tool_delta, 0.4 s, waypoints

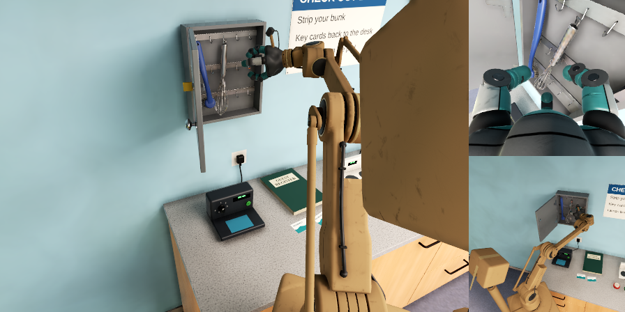R 57 281 1039, -92 22 32, 38 30 88, 55, tips 0 -37 119, 33 19 120, -34 19 120. Camera 919, 0 54 84, 100 0 0

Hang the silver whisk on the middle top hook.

R490480449500499501499t500499500i500500500m501499500
